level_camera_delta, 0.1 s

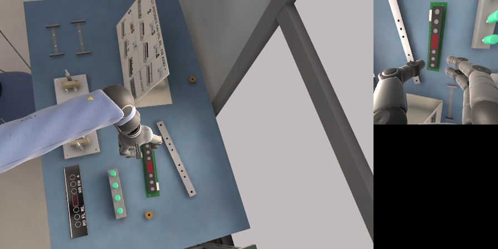R 3 1049 291, 19 98 -5, -97 18 -19, 49, tips 0 -37 177, 15 35 178, -15 35 178. Base. Camera 2002, 15 93 35, 99 -16 0

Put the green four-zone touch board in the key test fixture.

R514522470504503517501t500500500i500500500m500500500 B500500500
